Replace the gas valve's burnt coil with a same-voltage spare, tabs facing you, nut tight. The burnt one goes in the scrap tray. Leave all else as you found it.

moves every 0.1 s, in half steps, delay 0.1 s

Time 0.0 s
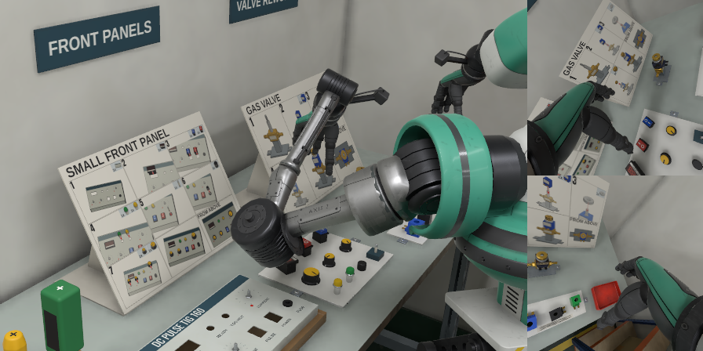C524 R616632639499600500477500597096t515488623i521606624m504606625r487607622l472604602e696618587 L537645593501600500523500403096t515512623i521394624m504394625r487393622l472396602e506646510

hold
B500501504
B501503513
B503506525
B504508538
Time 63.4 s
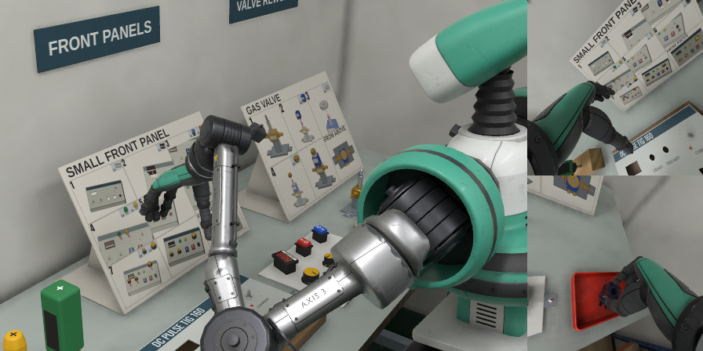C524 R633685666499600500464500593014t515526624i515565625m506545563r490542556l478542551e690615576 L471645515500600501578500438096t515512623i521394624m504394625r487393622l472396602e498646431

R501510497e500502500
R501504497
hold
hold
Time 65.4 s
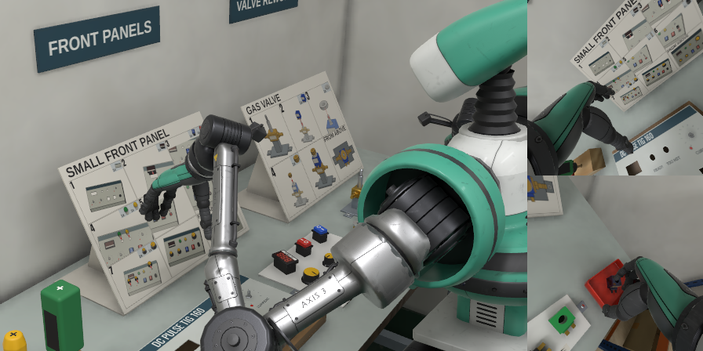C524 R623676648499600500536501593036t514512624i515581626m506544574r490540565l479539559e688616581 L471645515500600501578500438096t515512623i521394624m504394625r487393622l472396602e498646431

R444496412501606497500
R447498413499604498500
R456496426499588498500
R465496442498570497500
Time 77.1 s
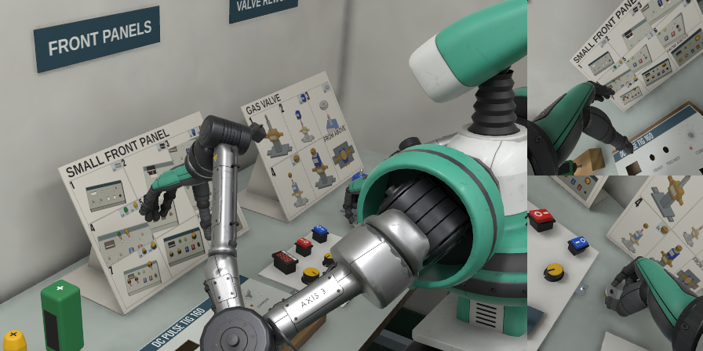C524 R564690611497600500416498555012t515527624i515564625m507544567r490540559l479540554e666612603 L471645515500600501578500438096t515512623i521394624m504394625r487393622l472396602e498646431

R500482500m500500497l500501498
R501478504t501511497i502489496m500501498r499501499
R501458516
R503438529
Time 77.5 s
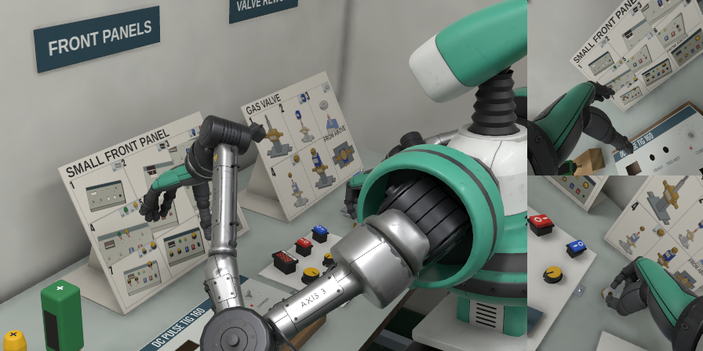C524 R564686612497600500416498555007t515529624i516558624m507545564r490541557l478541552e667612602 L471645515500600501578500438096t515512623i521394624m504394625r487393622l472396602e498646431

R505418543t502513496i501490497m500500499r500501499l500501499
R505408553
R507414566
R508430575
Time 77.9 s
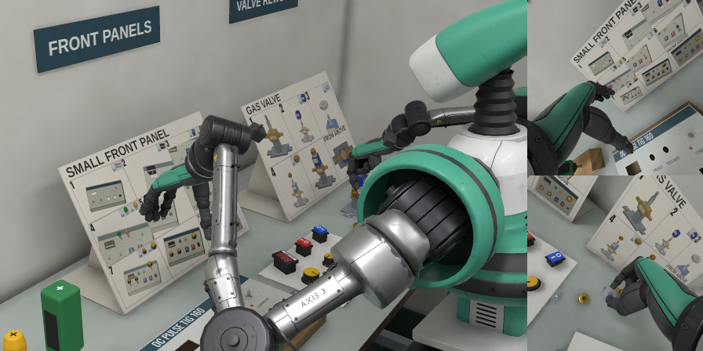C524 R565667623497600501416497554007t515529624i516558624m507545563r490542556l478542551e671611599 L471645515500600501578500438096t515512623i521394624m504394625r487393622l472396602e498646431

R509462576
R507490570t502511497i501491497r500501499
R506504554i501492498
R505506538t502510498
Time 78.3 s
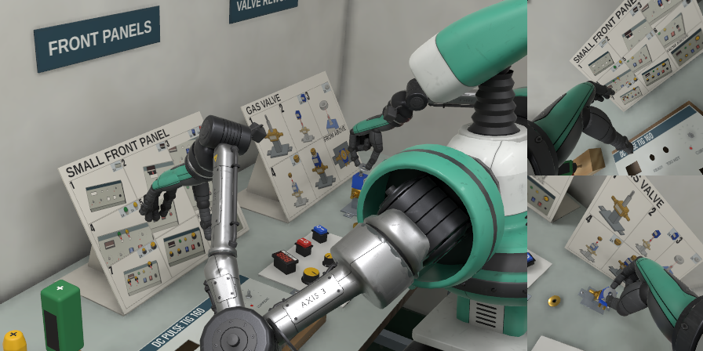C524 R567663636497600500416498554007t515529624i516558624m507545563r490542556l478542551e670611600 L471645515500600501578500438096t515512623i521394624m504394625r487393622l472396602e498646431

R503502518i501493498
R502500506t502508498i501494498
Rt501505499i500497499
Rt501504499i500498499m500500502r500500502l501499501
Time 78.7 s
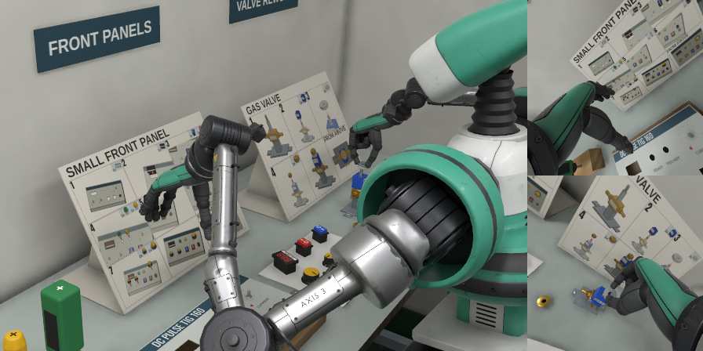C524 R567663640497600500416497554007t515529624i516559625m507545562r490543556l478542551e669610600 L471645515500600501578500438096t515512623i521394624m504394625r487393622l472396602e498646431

R500500500499500498500t501502500i500499500m500499503r500499503l501499502
R498500501495500496500t500501500m499499504r500499504l501498503
R495500503487500492500t500503499i501497499m499499503
R491502508476500487500
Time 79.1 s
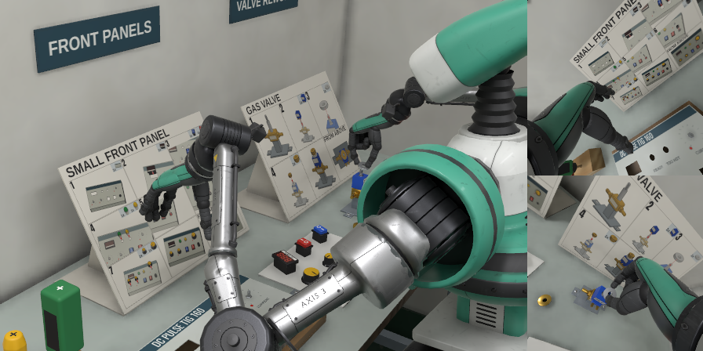C524 R567664640499600498416500554008t516529624i516560625m506544566r490542559l479540553e669610601 L471645515500600501578500438096t515512623i521394624m504394625r487393622l472396602e498646431

R488504511469500483500t500502499i500499499m500500502r500500501l500500501
R488504511466500482500t500503499i500498499l500500501
R491502508466500482500t500507498i500494498
R496502505473500485500t501511497i502489497m500501498r500500498l500501499e454482522
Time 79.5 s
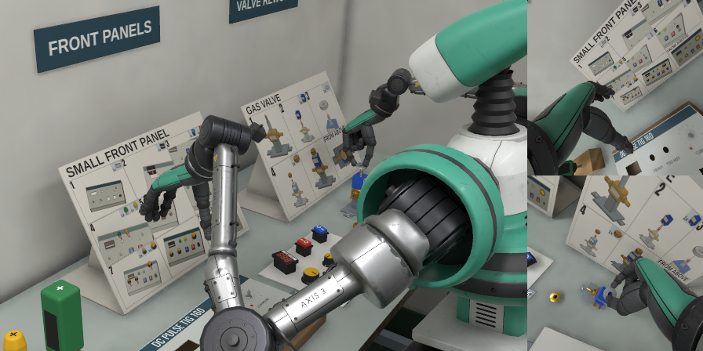C524 R565664641512595473418525551007t515529624i516559625m506544568r490542560l478540555e657607608 L471645515500600501578500438096t515512623i521394624m504394625r487393622l472396602e498646431

R498500504480500489500t501512497i502488496m500500497l500501498
R499498503t502513496m500500497r500501497
Rt502513497i501490497m500500497l500501498
Rt503511497i501492498m500501498r500501498
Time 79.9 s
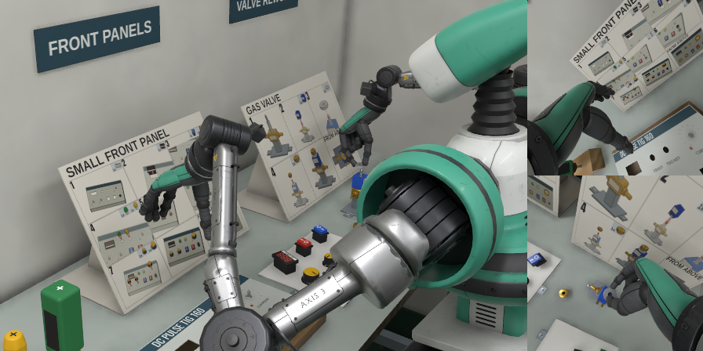C524 R565664641517592465419533548006t514529624i516557624m506544565r490542558l478541552e652605610 L471645515500600501578500438096t515512623i521394624m504394625r487393622l472396602e498646431

R502500499500502500500t503510498i501493498
Rt503508498i501495498m500501499l500500499
Rt502506499i500497499
Rt501504499i499499500m500500501r499500501l501499501
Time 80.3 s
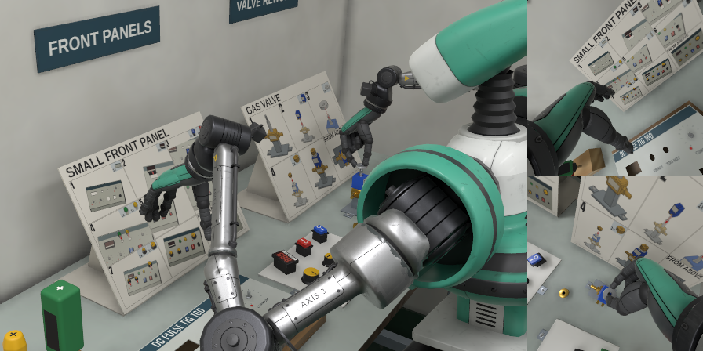C524 R565664641516592464419533549007t515529624i516558625m506545563r490543556l478542551e652605610 L471645515500600501578500438096t515512623i521394624m504394625r487393622l472396602e498646431

R500502500t501503499m500499503r500499502l501499502
R501506502i500499500m500499504r500499503l501499503
R503510501t500501500m500499504r500499503l501499503
R502510499m500500504r500499503l500499503
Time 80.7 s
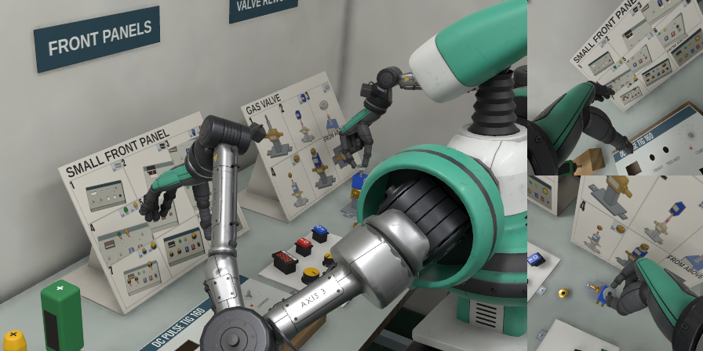C524 R565665641517592464419533549007t516529624i516560625m506544566r490542559l479540553e652606610 L471645515500600501578500438096t515512623i521394624m504394625r487393622l472396602e498646431

R499510498t500501500i500499499m500500504r500499503
R500508500t500502500i500498500l500500502
R500504500m500500502r500500502
hold
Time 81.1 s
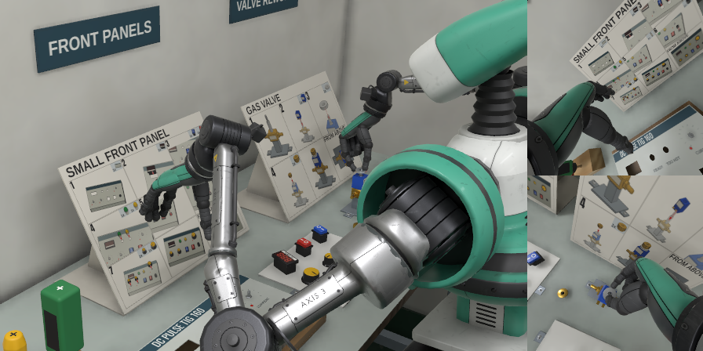C524 R565667641516592464419533549008t516529624i516560626m507544570r490541562l478540556e652606610 L471645515500600501578500438096t515512623i521394624m504394625r487393622l472396602e498646431

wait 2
R500500500500498500500t500501500i500499500
Rt500501500i500501500
Rt500499500
Rt500498500i500502500
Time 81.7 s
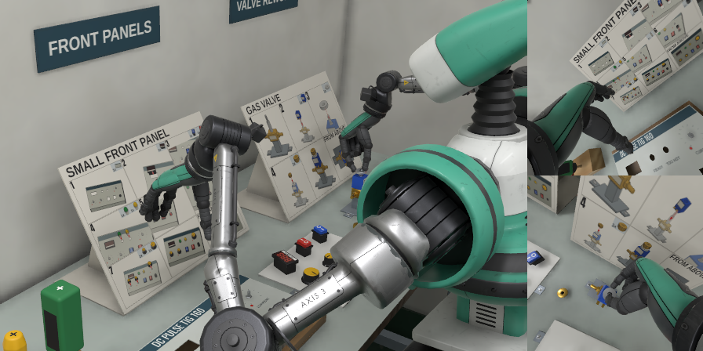C524 R565668641517592464419533548008t515529625i516560626m507544571r490541563l478540557e652606610 L471645515500600501578500438096t515512623i521394624m504394625r487393622l472396602e498646431

R502494499t500497500i500503500
R500488500t500492500i499510500m500500501r500500501l500500501
R500482500t500488500i499514500m500500502r500500502l500500502
R500478500t500486500i500516500
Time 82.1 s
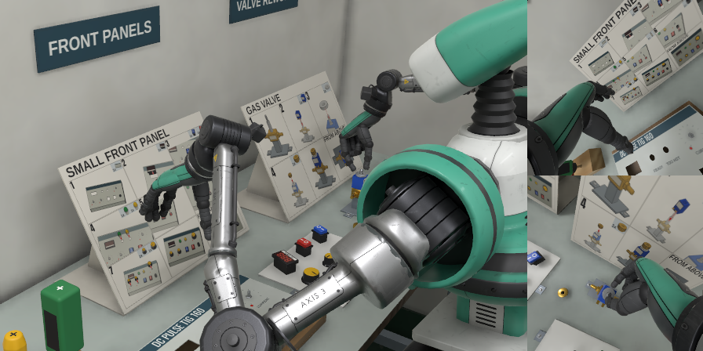C524 R565667641517592464419533548013t515526625i515564626m507544571r490541563l478540557e652606610 L471645515500600501578500438096t515512623i521394624m504394625r487393622l472396602e498646431

R500476500t500492500m500500502
R500474493t500497500r500499501l501499501
R499478464508500504500
R498488431515500507500
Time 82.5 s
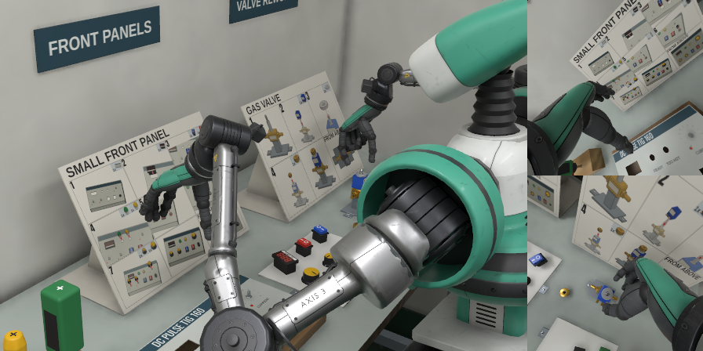C524 R565662641517592465419533548033t515514625i515579626m507544574r490541565l478540559e653605609 L471645515500600501578500438096t515512623i521394624m504394625r487393622l472396602e498646431

R498514406522500511500
R498540399526498513500
R499570408526498513500
R499588425524500513500
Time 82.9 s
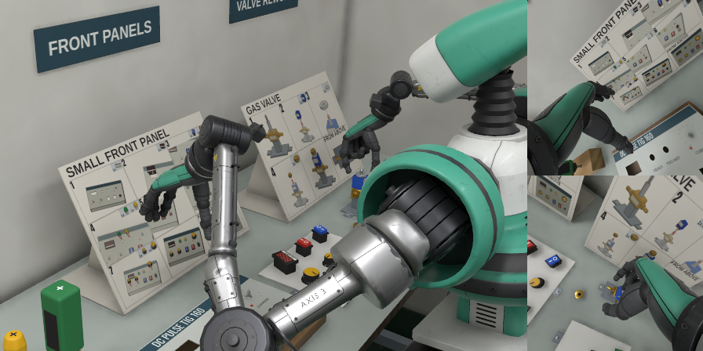C524 R565665624510597479417520552033t515514625i515580626m507544574r490540566l479539560e663609604 L471645515500600501578500438096t515512623i521394624m504394625r487393622l472396602e498646431

R500590447521500512500
R501578463518500509500
R501558477515500507500
R501540487509500506500
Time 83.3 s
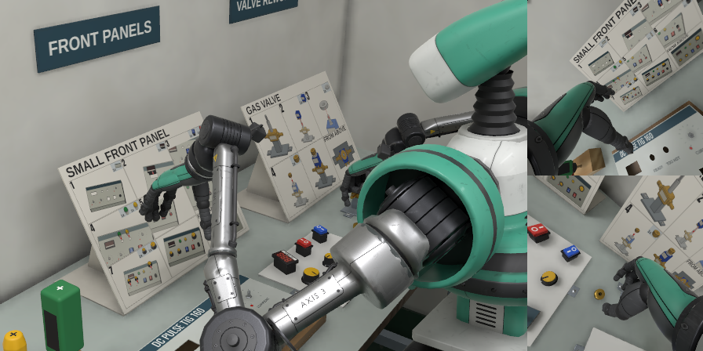C524 R564682613502600494416505554033t515514625i515580626m507544574r490540566l479539560e667612602 L471645515500600501578500438096t515512623i521394624m504394625r487393622l472396602e498646431

R501520494
hold
R500500500
R500500500502500499500
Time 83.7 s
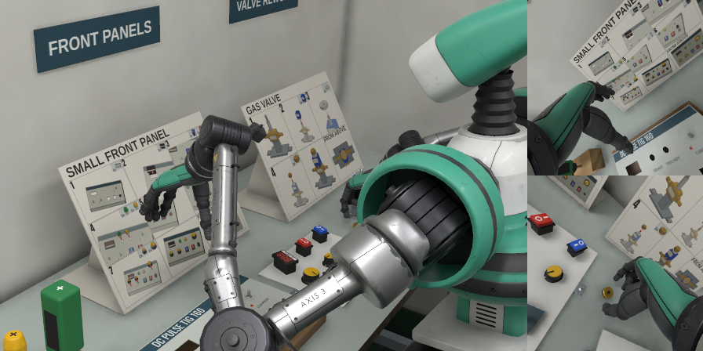C524 R564688611500600498416501555033t515514625i515580626m507544574r490540566l479539560e666612603 L471645515500600501578500438096t515512623i521394624m504394625r487393622l472396602e498646431

hold
hold
R499510503t500505500i500497500
R498520504t500510500i500491500
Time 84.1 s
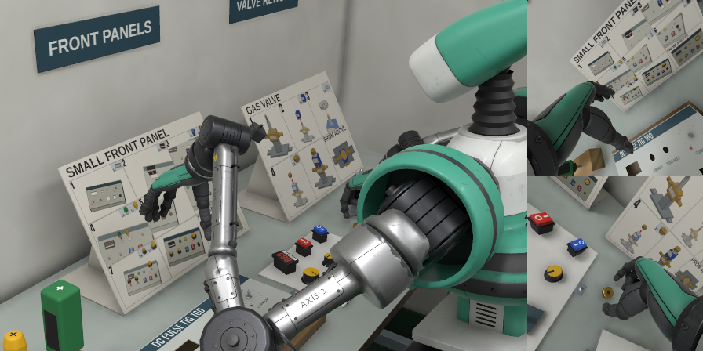C524 R564688611500600499416501555033t515514625i515580626m507544574r490540566l479539560e666612603 L471645515500600501578500438096t515512623i521394624m504394625r487393622l472396602e498646431

R499524503t500513500i500488500
R500520500t500512500i500486500
R500512500t500503499i500495499
Rt500509497i501490497m500500498r500501499l500501499
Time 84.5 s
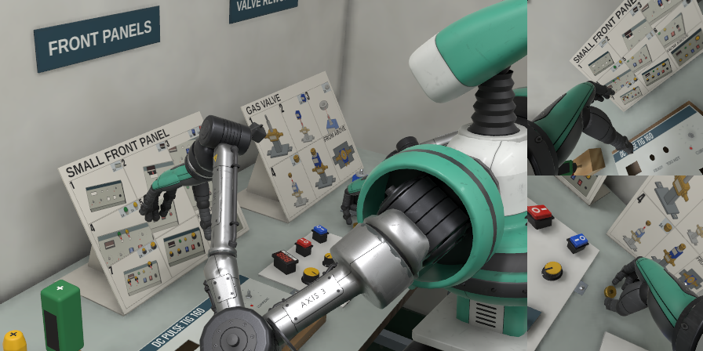C524 R564692612500600499416501555013t515527625i515566626m507544574r490540566l479539560e664613604 L471645515500600501578500438096t515512623i521394624m504394625r487393622l472396602e498646431

Rt501515495i502486495m500500497r500500497l500500497
Rt501519494i502482494m500500497
Rm500500497r500500497l501500497
Ri503482494m500500497r500500497l501501497
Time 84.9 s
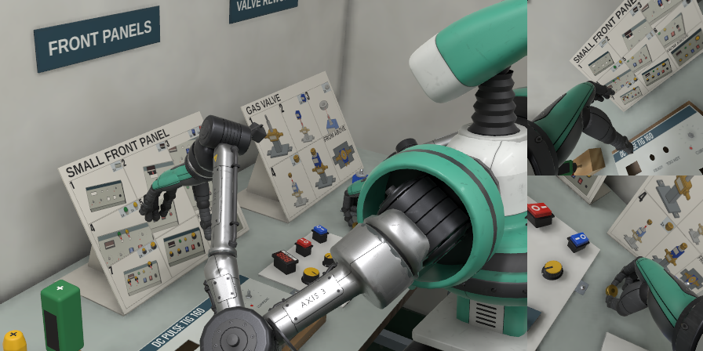C524 R564693612500600499416501555009t515529623i515564625m507544571r490540563l479539557e664613604 L471645515500600501578500438096t515512623i521394624m504394625r487393622l472396602e498646431

Rt502517495m500500497r500500497
Rm500500497r500500497l500500498
Rm500500497r500500497l500500498
R500494500
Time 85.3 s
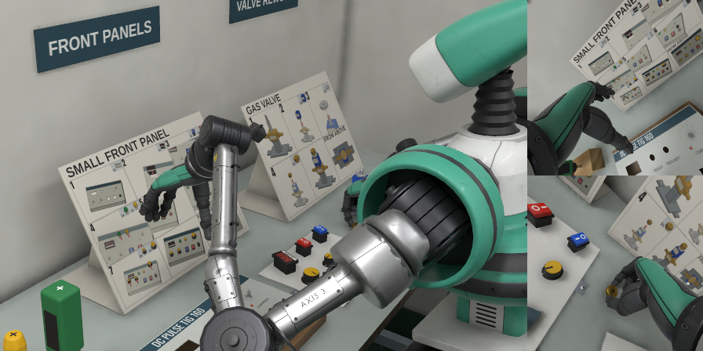C524 R564693612500600499416501555009t515529624i516563625m507544568r490540560l479540554e664613604 L471645515500600501578500438096t515512623i521394624m504394625r487393622l472396602e498646431

R500488500m500500497r500501498l500501498
R500482500
R501474502500502500500
R502454513i502483494m500501498r499501499l500501499
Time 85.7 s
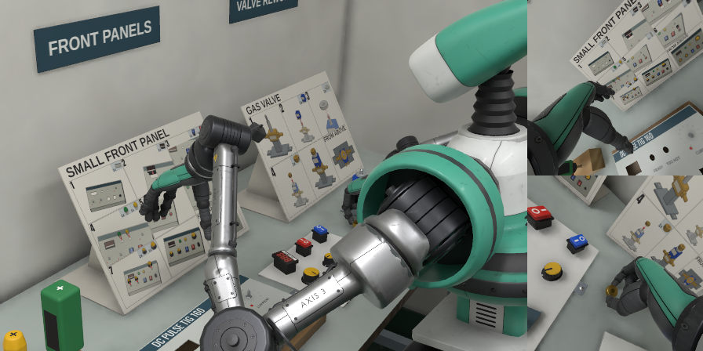C524 R564691612500600499416501555010t515529624i516563625m507544564r491541557l479540552e665612604 L471645515500600501578500438096t515512623i521394624m504394625r487393622l472396602e498646431

R502432528500504500500
R504414541500508500500
R504402548500508500500r500502499
R508406560500508500500
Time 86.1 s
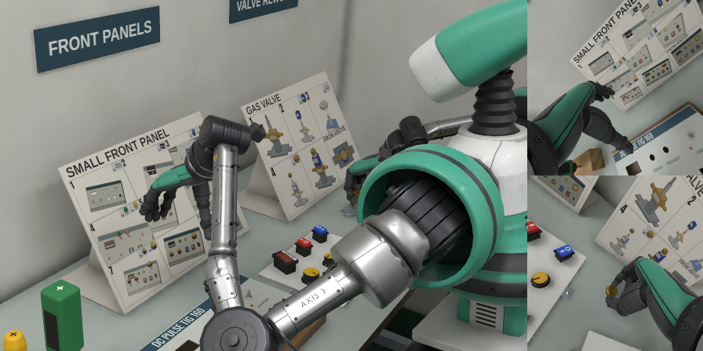C524 R564678617500600499418500557010t515529624i515563625m507545563r490541557l478541551e668611601 L471645515500600501578500438096t515512623i521394624m504394625r487393622l472396602e498646431

R507422570500508500500
R508456575500508500500
R507486573500506500500
R507502559500504500500
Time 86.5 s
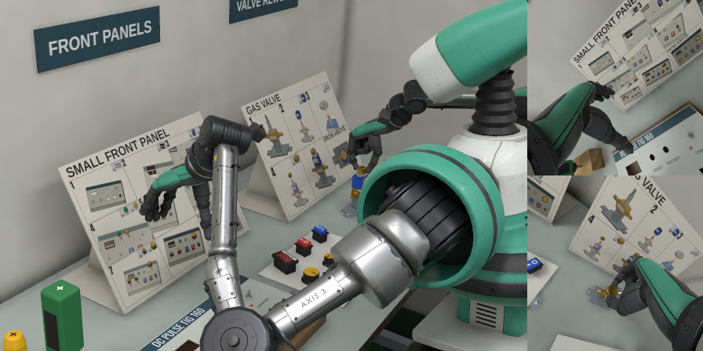C524 R566662630499600499421500562010t515529624i515563625m507545562r490543556l478541551e669610600 L471645515500600501578500438096t515512623i521394624m504394625r487393622l472396602e498646431

R506504540500504500500
R504502519
hold
hold
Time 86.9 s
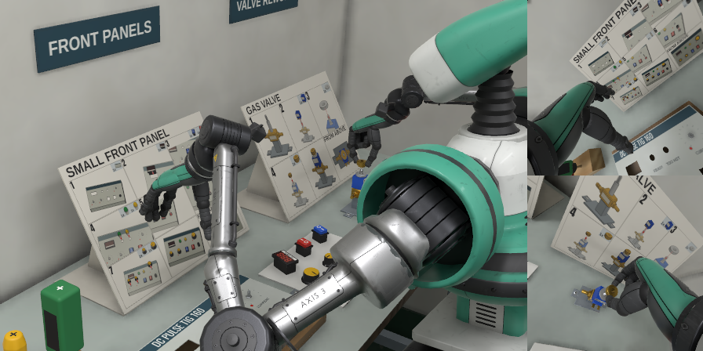C524 R567663640500600498423501564010t515529624i515563625m507545562r490543556l478541551e668610601 L471645515500600501578500438096t515512623i521394624m504394625r487393622l472396602e498646431

hold
R499508498502500499500
R499518498
R499522498
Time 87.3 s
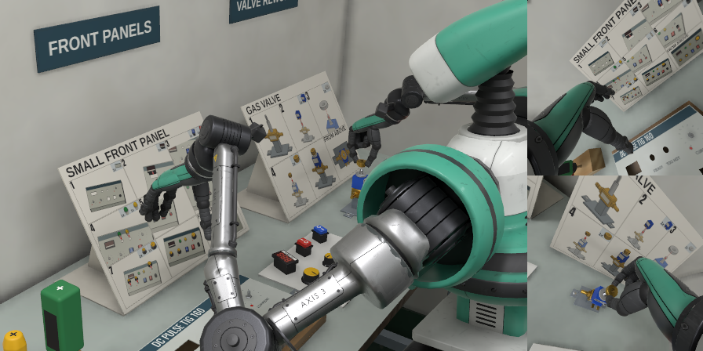C524 R567663640500600499423500564010t515529624i515563625m507545562r490543556l478541551e668610601 L471645515500600501578500438096t515512623i521394624m504394625r487393622l472396602e498646431

R500518500500506500500
R500512500500538500500
R500506500500574500500
R498502501502598499500
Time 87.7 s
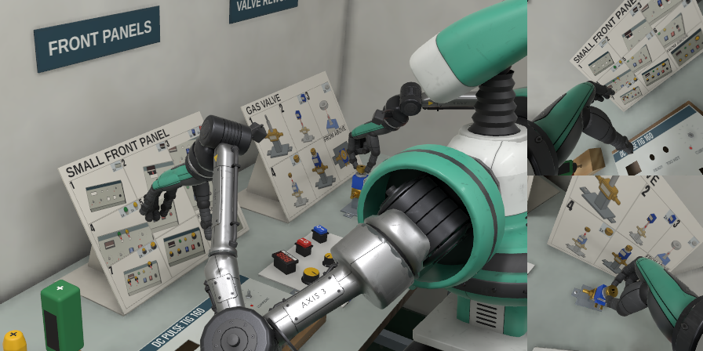C524 R567667639500600499435501576010t515529624i515563624m507545562r490543556l478541551e665610603 L471644515500600501578500438096t515512623i521394624m504394625r487393622l472396602e498646431

R498502501502608499500
R498502501502610499500
R501502502502610499500e401490537
R500502500502610499500
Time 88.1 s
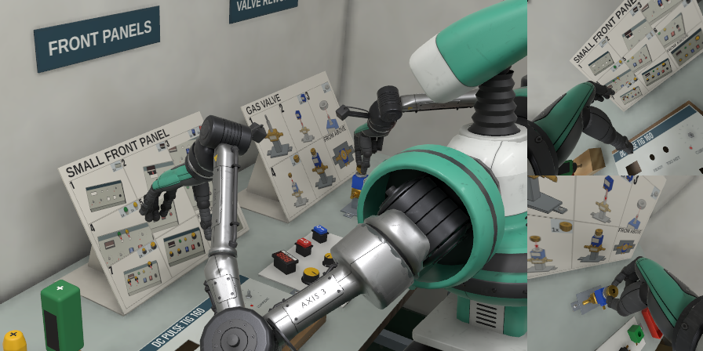C524 R567667640499600499495501600010t514529624i515563624m507545562r490543556l478541551e654609609 L471645515500600501578500438096t515512623i521394624m504394625r487393622l472396602e498646431

R500500500502610496500
R500502500501610497500
R500502500501610497500e409492509
R500502500501608497500e415472503
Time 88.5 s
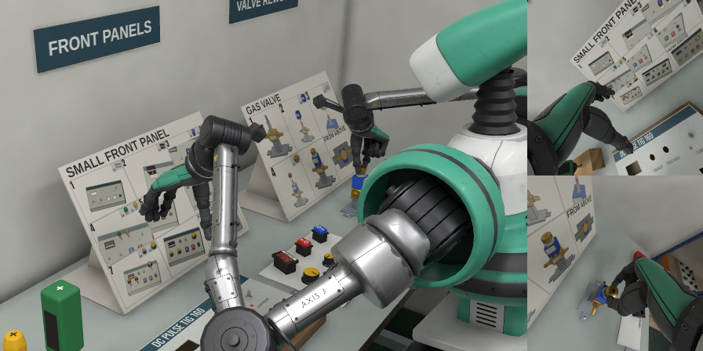C524 R567667640499600500567501575010t514529624i515563625m507545562r490543556l478541551e635609614 L471645515500600501578500438096t515512623i521394624m504394625r487393622l472396602e499646431

R500500500501608497500e423458498
R500500500499610498500e429458493
R500500500500610500500e444472493
R500498500502610499500
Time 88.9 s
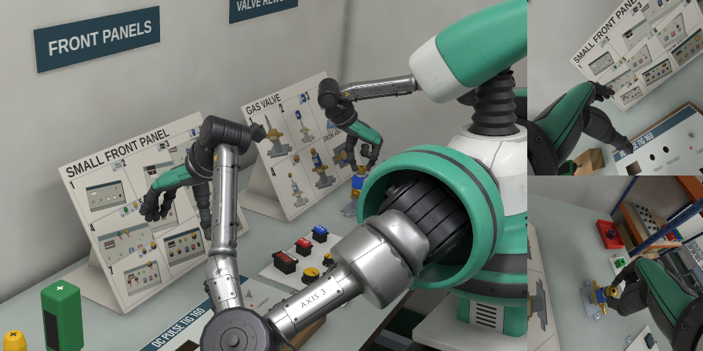C524 R567667639500600499600500497010t514529624i515563625m507545562r490543556l478541551e617601613 L471645515500600501578500438096t515512623i521394624m504394625r487393622l472396602e498646431

R500500500502610499500
R500500500500610500500e496516501
R499500498501610502500t505518495
R499498498501610502500
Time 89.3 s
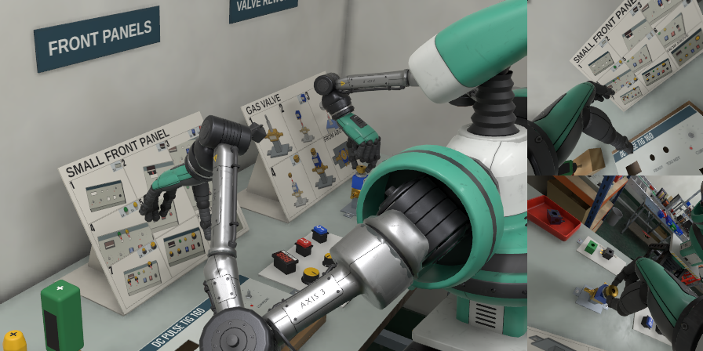C524 R567667639501600500576499435010t514529624i515563625m507545562r490543556l478541551e615603613 L471645515500600501578500438096t515512623i521394624m504394625r487393622l472396602e498646431

R500500500500610500500
R500500500498610501500
R500500500499610503500t501517494
R500498500501610502500
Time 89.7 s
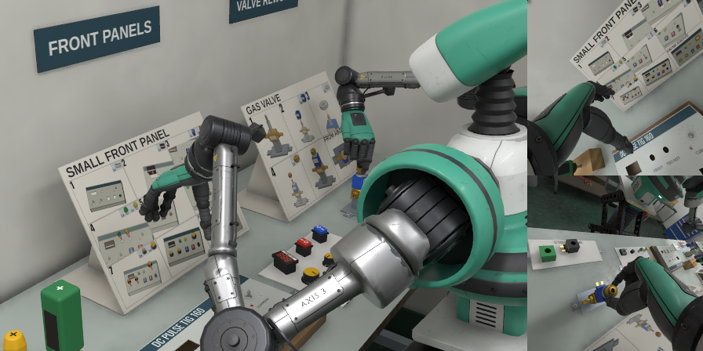C524 R567667639501600500508500400010t517529624i515563625m507545562r490543556l478541551e624605614 L471645515500600501578500438096t515512623i521394624m504394625r487393622l472396602e499646431

R500498500501610502500
R500498500501610502500
R500498500501610502500
R500498500501610502500
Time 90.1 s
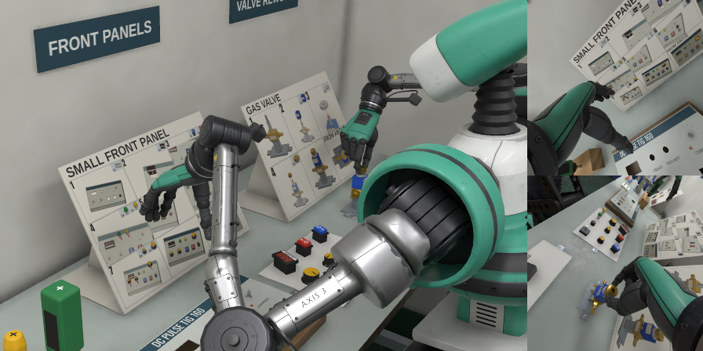C524 R567667639501600500436501423010t516529624i515563625m507545562r490543556l478541551e644606612 L471645515500600501578500438096t515512623i521394624m504394625r487393622l472396602e499646431

R500498500499606503500
R497496499501574504500
R497496499501534504500
R497498499501508502500
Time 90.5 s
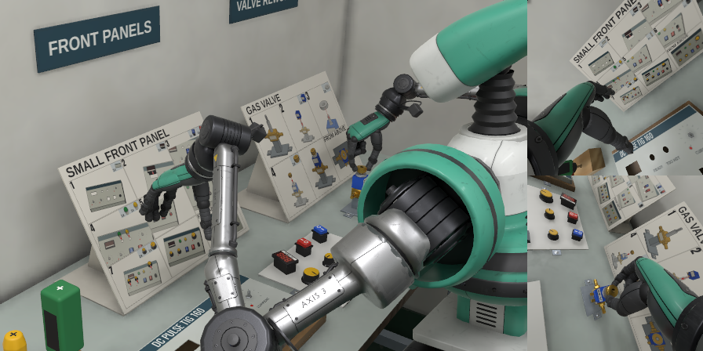C524 R567667639501600499402500481010t516529623i515563625m507545562r490543556l478541551e661609606 L471645515500600501578500438096t515512623i521394624m504394625r487393622l472396602e499646431

hold
Rt501516496i502486496
Rt501507499i501494499
Rt500500499i500501500
Rt500499500i500501500
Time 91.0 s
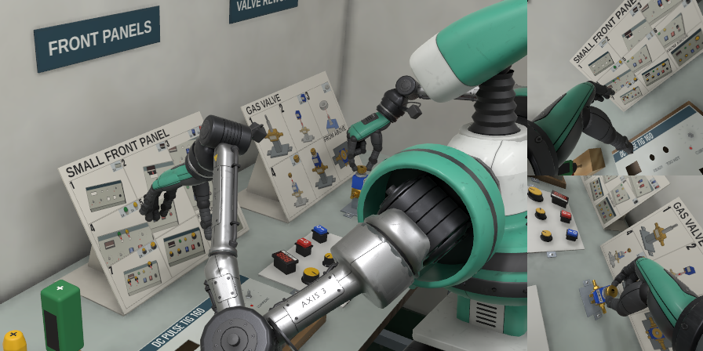C524 R567667639500600499401500485012t515527624i515563625m507545562r490543556l478541551e662609605 L471645515500600501578500438096t515512623i521394624m504394625r487393622l472396602e498646431

R500500500500496500500t500499500i500502500
R500500500500466500500t500499500i500502500
R501500502499424498500t500498500i500503500
R500500500497398499500e414482538
R499500498497392499500i500502500m500500501r500499501l500500501
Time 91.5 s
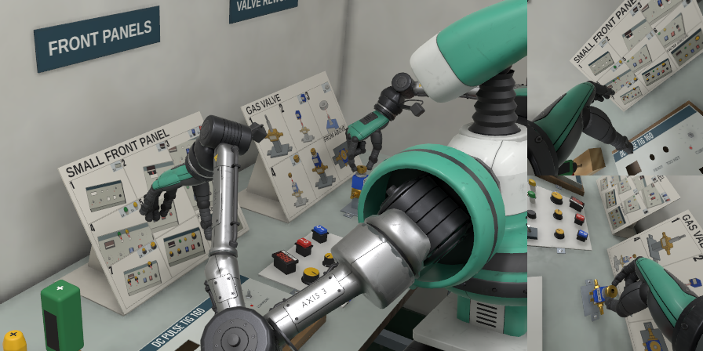C524 R567667639500600499412500452016t515525624i515566625m507545562r490543556l478541551e652607610 L471644515500600501578500438096t515512623i521394624m504394625r487393622l472396602e498646431

R498498501498392501500i500502500m500499505r500498504l500500503
R499498498498390501500t500499500i500503500m500498507r500499503l500499503
R502500499499390498500m499498508r500499507l501498505
R502500499499392498500m499500506r500499505l500499503
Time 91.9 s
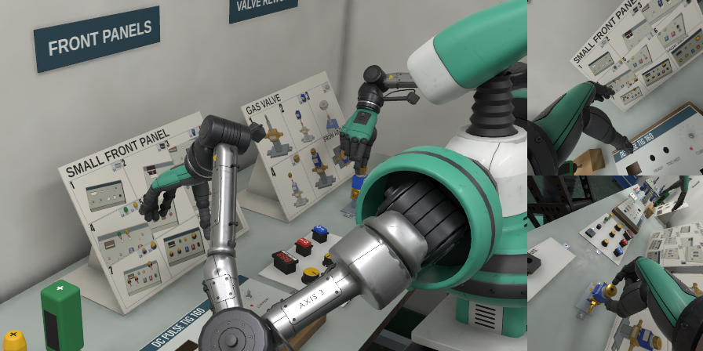C524 R567667640499600499462499408018t515524624i515569625m507544567r490541559l478541553e636606614 L471645515500600501578500438096t515512623i521394624m504394625r487393622l472396602e498647431

R502500499499392498500m500500504r500500504l500500503
R502500499499390498500r500500502l500500502e429492493
R502498499501390497500m500500502r500500502
R502498499502392499500l500500501
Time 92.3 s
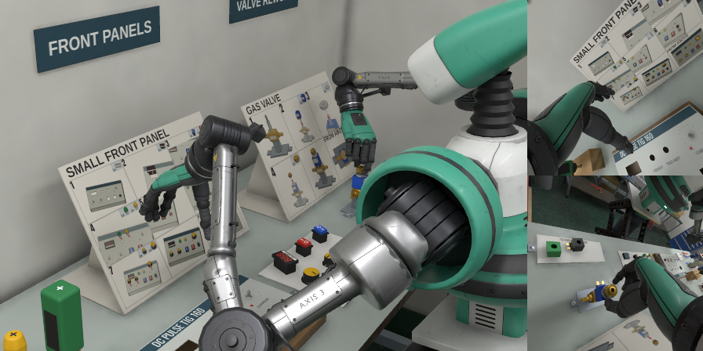C524 R567667639499600499547499412019t515523624i515571625m507543573r490541564l478540558e617604613 L471645515500600501578500438096t515512623i521394624m504394625r487393622l472396602e498646431

R503500501502392499500r500499501l500500501
R501500502501390497500e498476497
R501500502501390497500
R501498502502392499500
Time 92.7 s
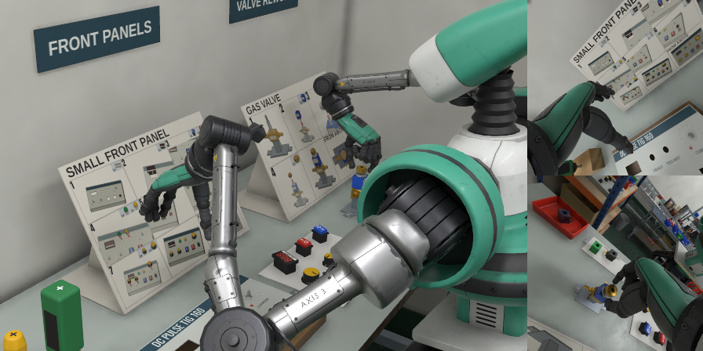C524 R567667639499600499592500460019t515523624i515571625m506543574r490540566l478540559e615602613 L471645515500600501578500438096t515512623i521394624m504394625r487393622l472396602e498646431

R503498501500392500500l501499501
R502500499500392500500
R500500500500392500500
R500500500500392500500e572492499
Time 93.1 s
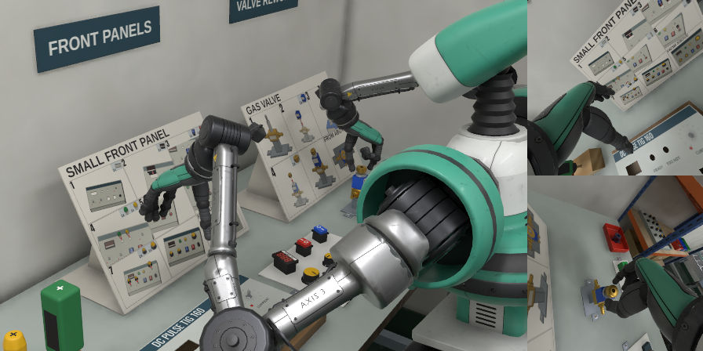C524 R567667639500600499593500537019t515523624i515571625m506543574r490540566l479539559e623598613 L471645515500600501578500438096t515512623i521394624m504394625r487393622l472396602e498646431

R500498500500394500500
R502500499498394501500
R502500499498392501500
R500500500498392501500
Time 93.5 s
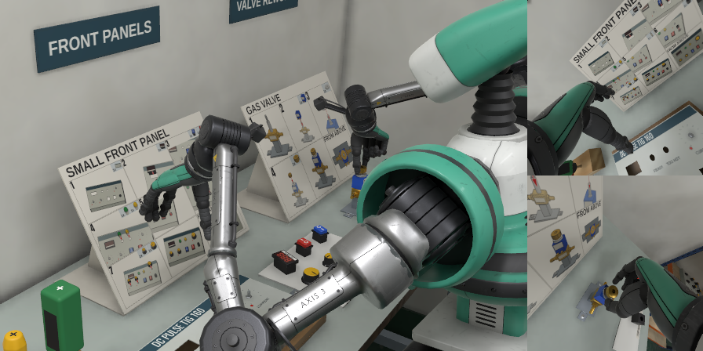C524 R567667639500600499532501595019t515523624i515571625m506543574r490540566l479539560e645600611 L471645515501600501578500438096t515512623i521394624m504394625r487393622l472396602e498646431

R500500500498392501500
R501500502498392501500
R501500502499396503500
R501500502499400503500
